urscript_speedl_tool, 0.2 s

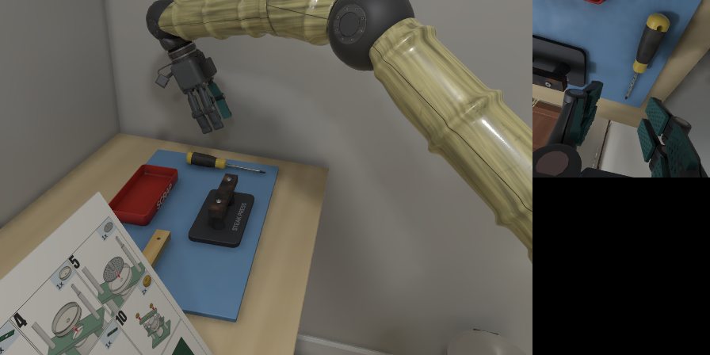R -90 406 904, 45 89 -10, 20 2 98, 57. Base. Camera 1360, 4 53 85, 100 -7 0

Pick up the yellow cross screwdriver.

speedl(in_tool([0.030, 0.057, 0.101, -0.03, -0.11, -0.05]), a=5)
rq_move(126)
set_base([0.000, 0.000, 0.00])
